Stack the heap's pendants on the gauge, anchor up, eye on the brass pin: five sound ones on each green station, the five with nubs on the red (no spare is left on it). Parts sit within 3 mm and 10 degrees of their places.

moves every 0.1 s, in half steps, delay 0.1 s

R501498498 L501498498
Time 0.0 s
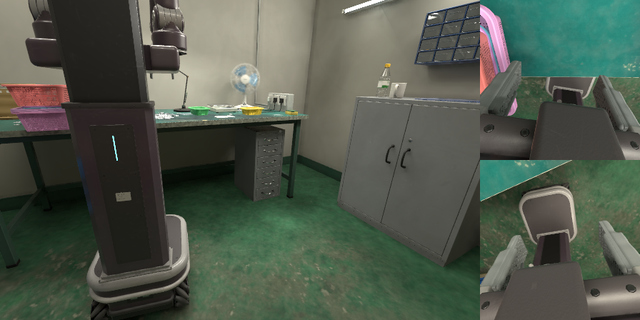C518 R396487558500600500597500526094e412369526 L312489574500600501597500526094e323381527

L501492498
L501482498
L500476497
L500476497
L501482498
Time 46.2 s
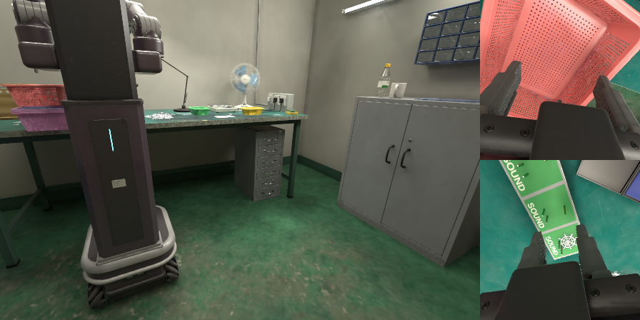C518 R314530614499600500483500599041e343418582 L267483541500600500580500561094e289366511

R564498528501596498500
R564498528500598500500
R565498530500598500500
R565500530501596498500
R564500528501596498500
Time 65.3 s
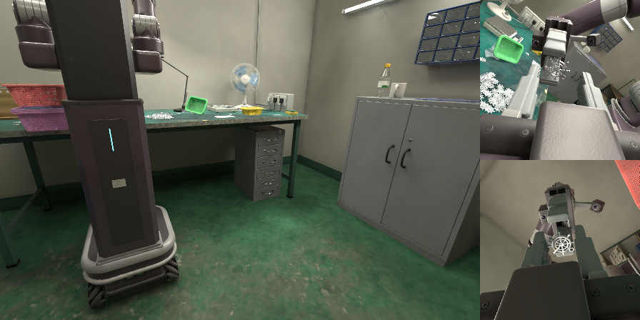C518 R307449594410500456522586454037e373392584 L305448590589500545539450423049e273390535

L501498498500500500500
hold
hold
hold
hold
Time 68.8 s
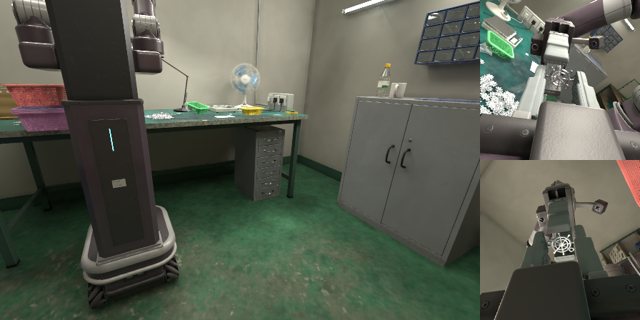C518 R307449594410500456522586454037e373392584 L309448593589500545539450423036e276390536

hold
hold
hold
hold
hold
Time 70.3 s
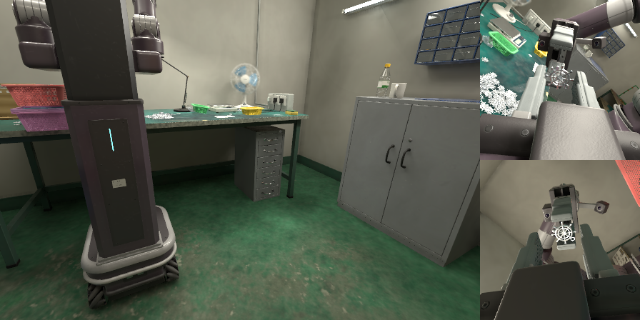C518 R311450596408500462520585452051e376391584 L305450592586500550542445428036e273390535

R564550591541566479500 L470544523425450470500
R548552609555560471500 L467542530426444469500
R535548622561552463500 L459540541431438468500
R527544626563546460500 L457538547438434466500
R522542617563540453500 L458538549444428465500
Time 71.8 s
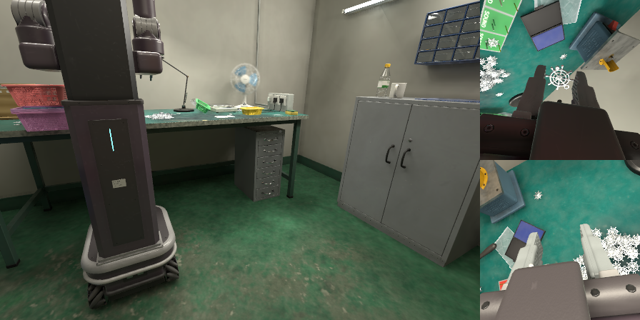C518 R344485639468573560594515532051e377386568 L286486600490584553427457553036e298377536

R597580435434510468500 L483582490438456476500
R588598466431512475500 L481602498455456483500
R572614494437512480500 L483620502472468491500
R551614506455508486500 L487624500484482495500
R534600505474504491500 L491614498491492498500
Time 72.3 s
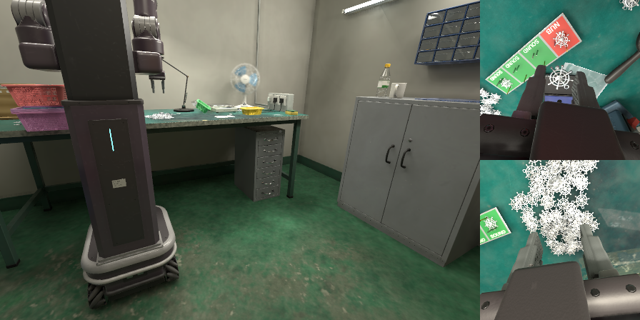C518 R367510628496599513597501524051e379396581 L282512598499600505407497537036e292400554

R520572503489502494500 L495582494497498500500
R513542500497502498500 L496548495
R506518499 L498520496
hold
hold
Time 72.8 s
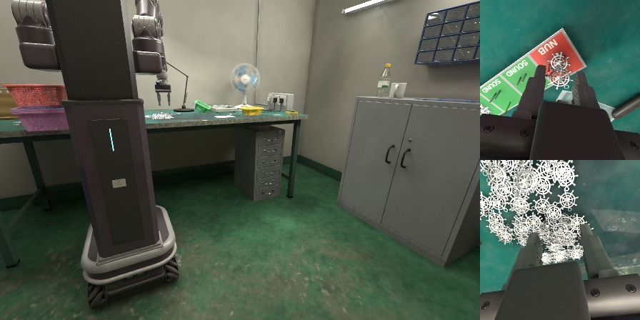C518 R372527629500600500598500521051e380411592 L280532598500600500406500533036e290417560

L500498497498500499500
hold
hold
hold
hold
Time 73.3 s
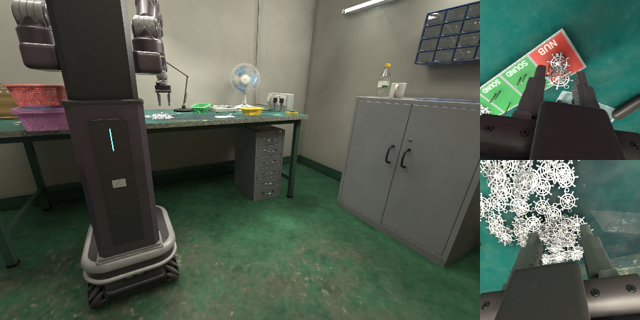C518 R372527629500600500598500521051e380411592 L280532598500600499406500533036e290417560

hold
hold
hold
L502500501
L504500505502498501500
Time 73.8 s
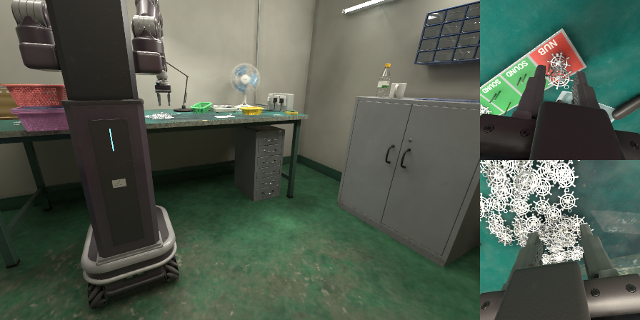C518 R372527629500600500598500521051e380411592 L280532598500600499406500533036e290417560

L505502504
hold
L500502497
L498502496
L498504496
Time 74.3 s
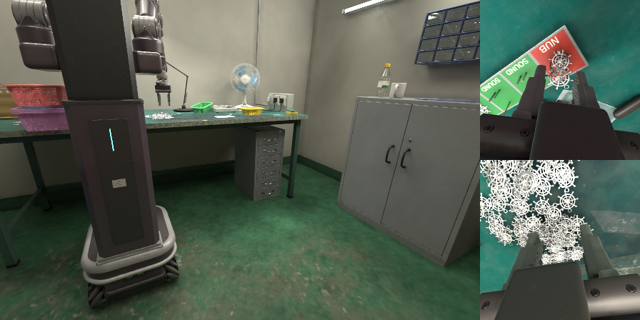C518 R372527629500600500598500521051e380411592 L281533599500600500405500533036e290418560

L499506494
L499506494
L498506493
L499506494
L500508497
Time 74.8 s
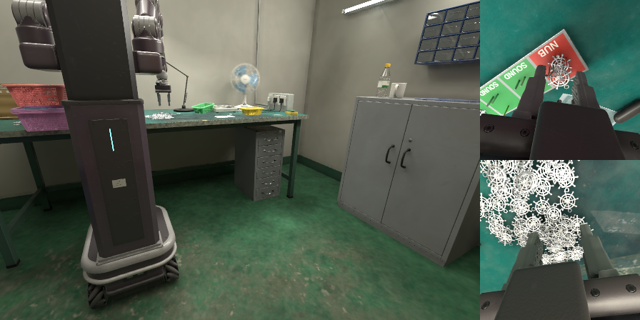C518 R372527629500600500598500521051e380411592 L280535598500600500405500533036e290419560

L500508500
L500508500
L500510497
L500510497
L500508497
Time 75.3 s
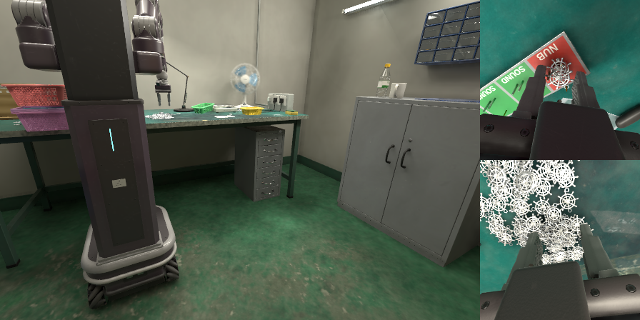C518 R372527629500600500598500521051e380411592 L280538598500600500405500533036e290422561

L501508498
L501510498
L500510497
L498508499
hold
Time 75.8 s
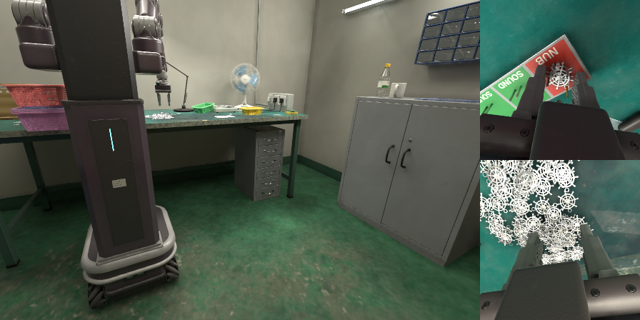C518 R372527629500600500598500521051e380411592 L280541598500600500405500533036e290424561

L500500497
hold
hold
hold
hold
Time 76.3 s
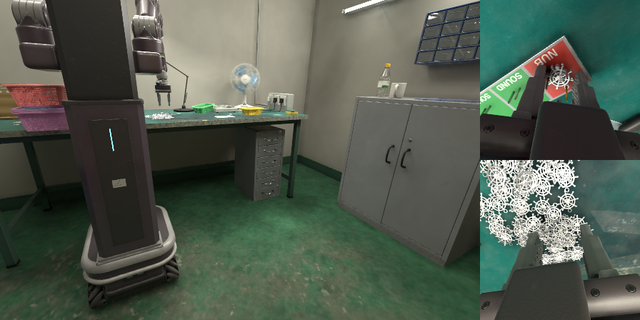C518 R372527629500600500598500521051e380411592 L280541598500600500405500533036e289425561

hold
hold
hold
hold
hold
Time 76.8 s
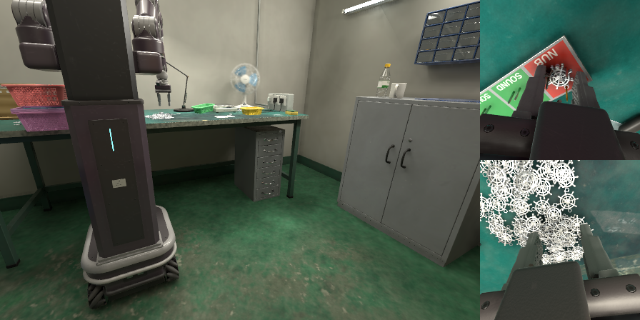C518 R372527629500600500598500521051e380411592 L280541598500600500405500533036e290425561

hold
hold
hold
hold
hold
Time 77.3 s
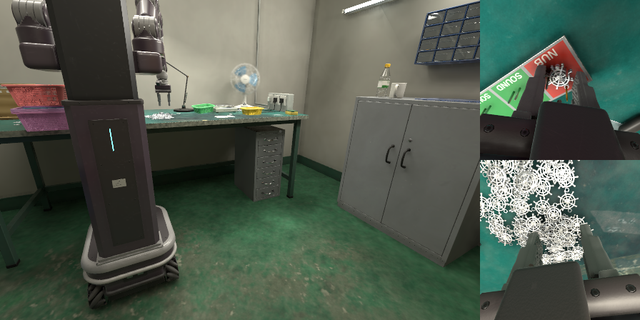C518 R372527629500600500598500521051e380411592 L280541598500600500405500533036e290425561

hold
hold
hold
hold
hold
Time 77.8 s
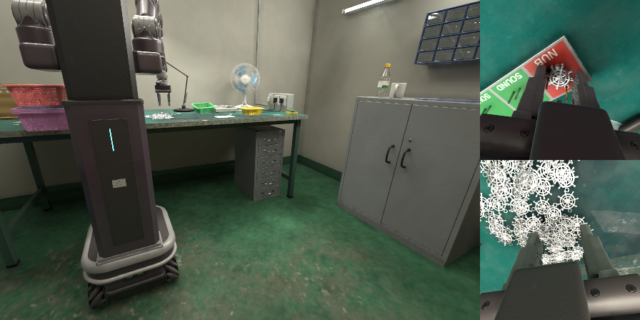C518 R372527629500600500598500521051e380411592 L280541598500600500405500533036e290425561

hold
hold
hold
hold
hold
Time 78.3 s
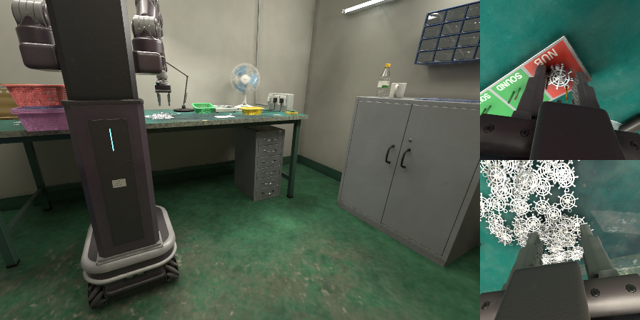C518 R372527629500600500598500521051e380411592 L280541598500600500405500533036e290425561

hold
hold
hold
hold
hold
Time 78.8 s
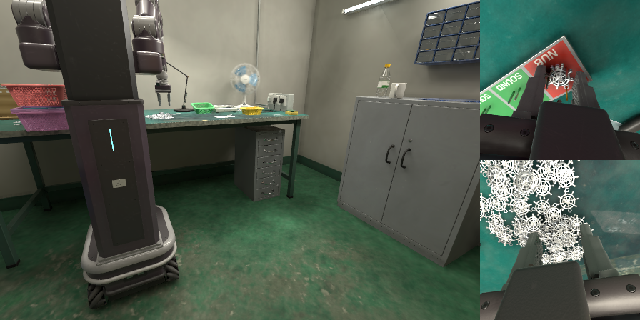C518 R372527629500600500598500521051e380411592 L280541598500600500405500533036e290425561

hold
hold
hold
hold
hold
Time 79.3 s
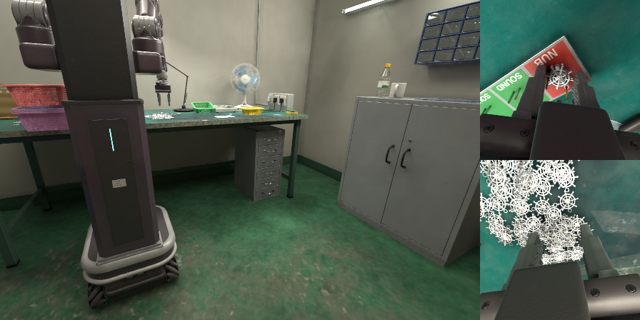C518 R372527629500600500598500521051e380411592 L280541598500600500405500533036e290425561

hold
R500498497500500500491 L501500498500500500510
L501500498500500500507
hold
hold
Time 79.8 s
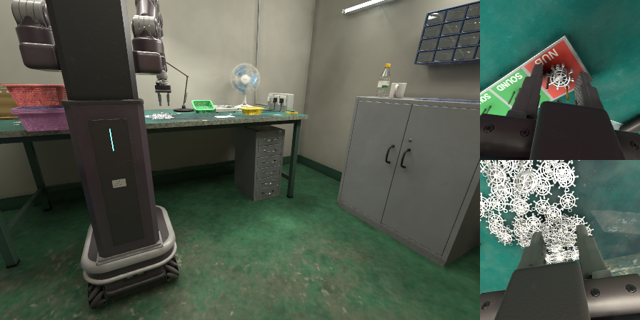C518 R372527629500600500598500521042e380411592 L281542598500600500405500533043e290425561

L498496499
L498482499
L500466497
L500456497
L500454497
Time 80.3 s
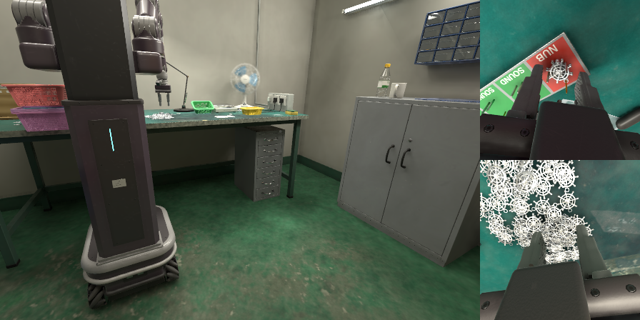C518 R372527629500600500598500521042e380411592 L280537598500600500405500533043e290422561

L500442497
L501428498
L501410498
R500498497500502500500 L498396499
R501516486494522501500 L498388499498502499500
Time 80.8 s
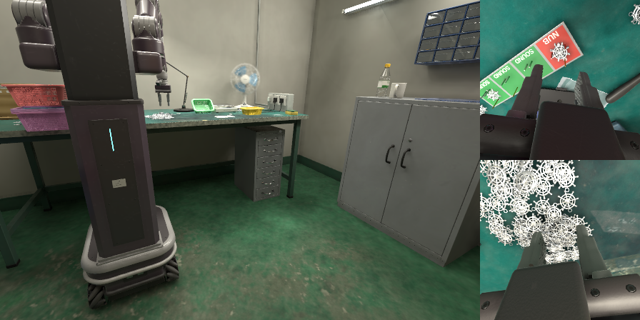C518 R372527629500600500598500521042e380411592 L280518598499600501405499533043e291407557

R500540470488546503500 L500388497498508499500
R501548466485554504500 L501388498498538499500
R500542470485550504500 L500390497498572499500
R501526478490532503500 L492412464498590499500
R500508490497512500500 L481442426498594499500
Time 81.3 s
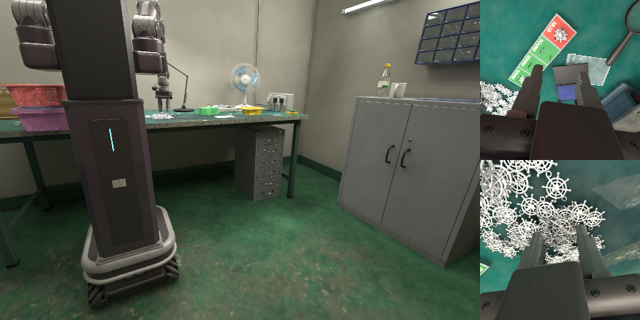C518 R372537623496599489598502482042e381419595 L280488597500600501423499564043e293388546

L476470399498596499500
L473486389498596499500
L475496388498596499500
L475500388498596499500
L475500388498596499500
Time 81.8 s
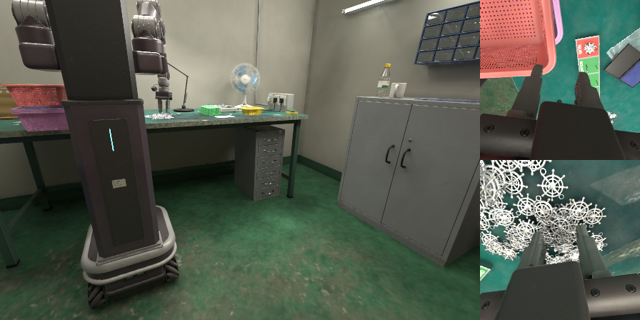C518 R372538622495599488598502480042e381420595 L274483571500600501501499600043e291373529

L475498388498594499500
L476498396497586500500
L480500410497576500500
L485500434497558500500e491488473
L491500456497538500500e494492485
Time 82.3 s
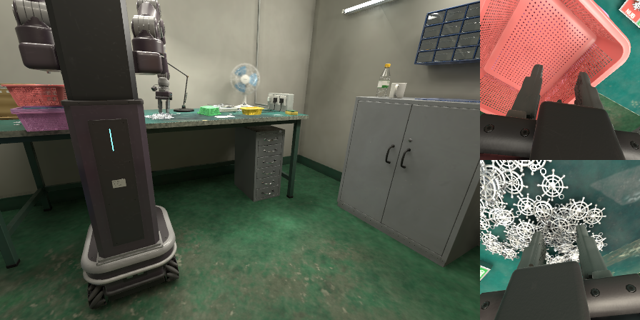C518 R372538622495599488598502480042e381420595 L268483544500600501571499570043e289367514

L495500476499518502500e495498494
L499500492500506500500e498500499
L500498497e499502502
Le499502502
hold
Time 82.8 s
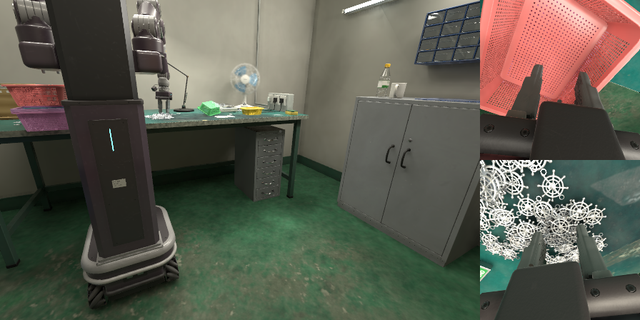C518 R372538622495599489598502480042e381420595 L267483540500600500580500560043e288366512

hold
hold
hold
hold
hold
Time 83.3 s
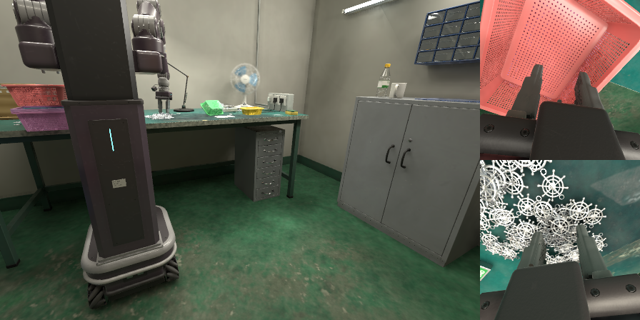C518 R372538622495599489598502480042e381420595 L267483540500600500580500561043e288366512

hold
R501502498
R501504498502502501500
R501506498
R501508498502500501500
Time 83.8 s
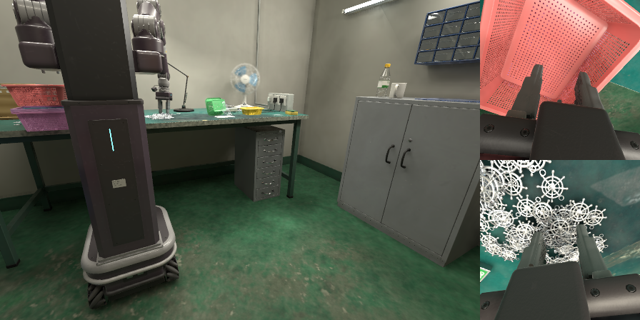C518 R372539622495599489598503479042e381421595 L267483541500600500580500561043e288366512

R501508498
R500506500
R500506500
R501506498
R501506498
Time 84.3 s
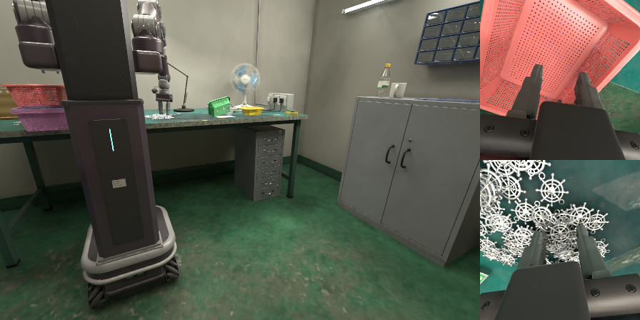C518 R373541622495599489598503479042e381423596 L267483540500600500580500561043e288366512

R500506497
R500504497
hold
R501500498
hold
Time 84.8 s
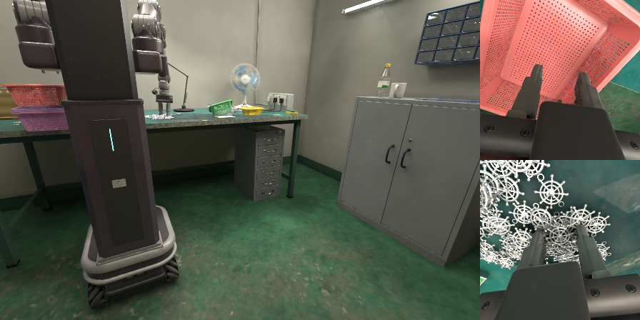C518 R373542622495599489598503479042e381424596 L267483541500600500580500561043e288366512

hold
hold
hold
hold
hold
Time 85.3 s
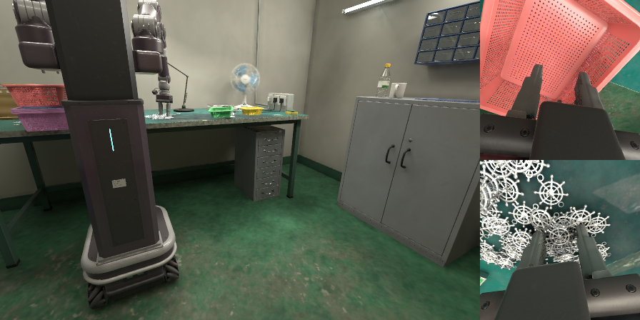C518 R373543622495599489598503479042e381424596 L267483540500600500580500561043e288366512

R500498497500500500491
hold
hold
hold
R500496500500500500495
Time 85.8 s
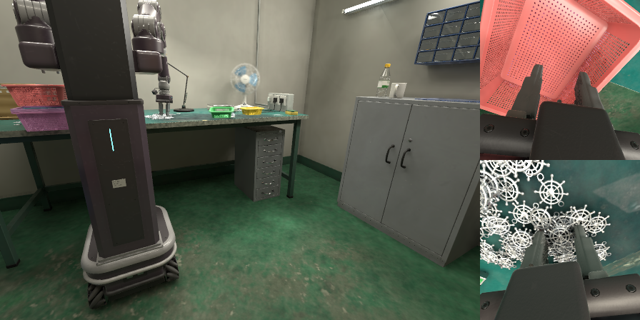C518 R373543622495599489598503479037e381424596 L267483540500600500580500561043e288366512

R500492500
R501482498
R501470498
R501462498
R500458497
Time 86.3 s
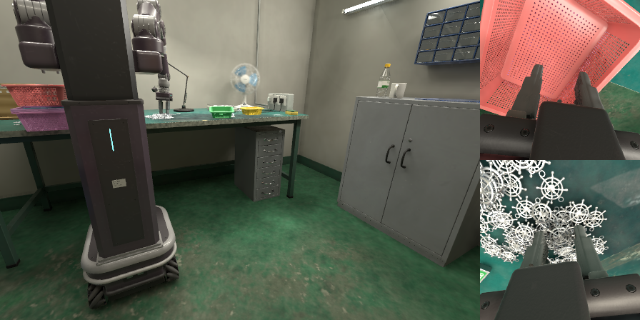C518 R373538622495599490598503479036e382421595 L267483541500600500580500561043e288366512

R500464497
R500474500
R500484500
hold
hold
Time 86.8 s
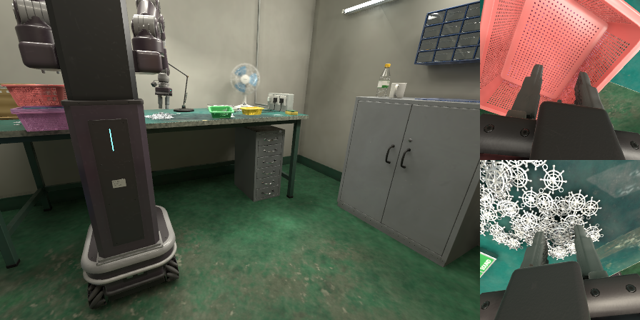C518 R372531622495599489598503479036e382414594 L267483540500600500580500561043e288366512

hold
R501498498
hold
hold
hold
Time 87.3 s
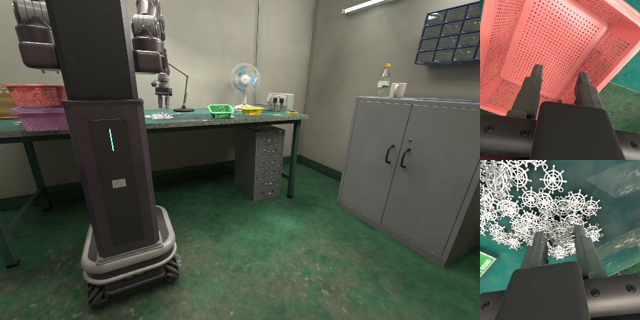C518 R373531622495599489598503479036e382414594 L267483540500600500580500561043e288366512

R485498496502494501500
R465498493504488501500
R433498489506476499500
R405498486507466500500
R391498485507462500500
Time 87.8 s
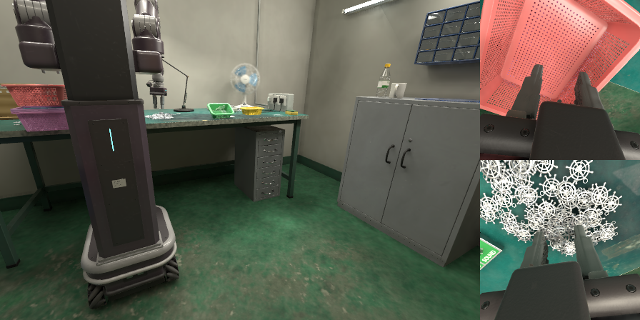C518 R362531621496600492600503493036e376414592 L267483541500600500580500561043e288366512

R389498484507460500500
R391498485507460500500
R392498486507460500500
R402498486507464500500
R417498487504470501500
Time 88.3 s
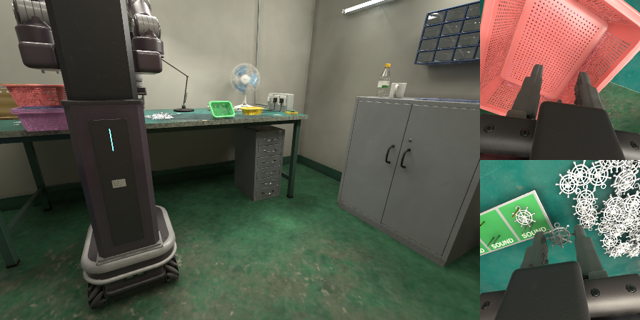C518 R333531616500600498596501529036e357416586 L267483540500600500580500561043e288366512

R446504492504478501500
R472510497503486500500
R491508498502494501500
hold
hold
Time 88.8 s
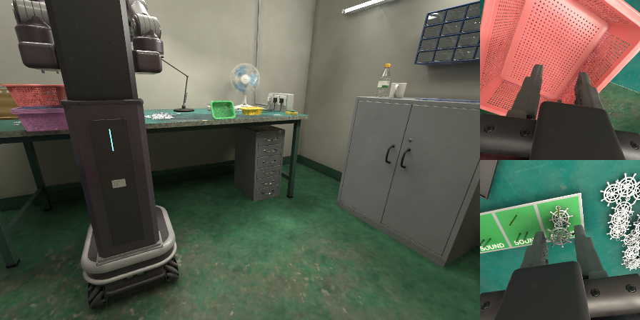C518 R322533615500600500590500543036e349420582 L267483540500600500580500561043e288366512

hold
hold
R503500500
hold
hold
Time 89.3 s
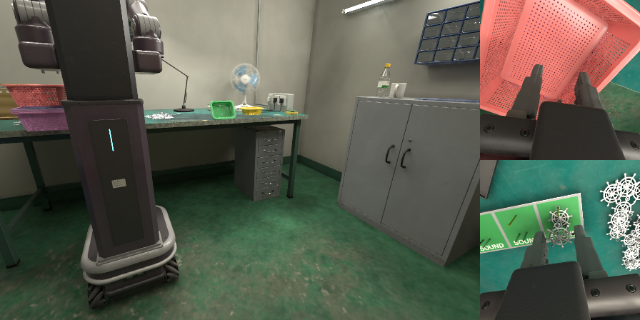C518 R322533615500600500591500542036e349420582 L267483540500600500580500561043e288366512

hold
hold
hold
hold
R502498501
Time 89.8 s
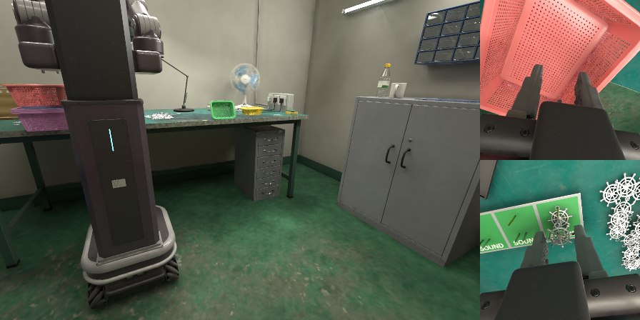C518 R322533615500600500591500542036e349420582 L267483540500600500580500561043e288366512

R502500504
R502504504
R502506504
R499506504
R499506504
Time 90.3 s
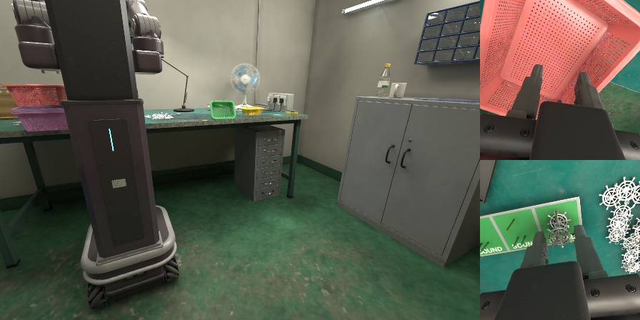C518 R322534616500600500591500542036e349421583 L267483540500600500580500561043e288366512

R502506501
R501508498
R501508498
R501508498
R501508498
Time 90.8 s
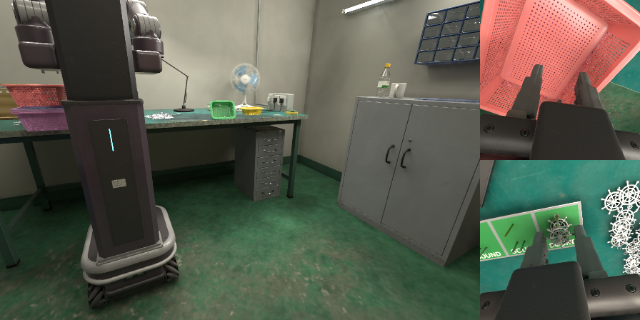C518 R322537617500600500591500542036e349424584 L267483540500600500580500561043e288366512

R501510498
R501510498
R503508500
R503508500
R501508498
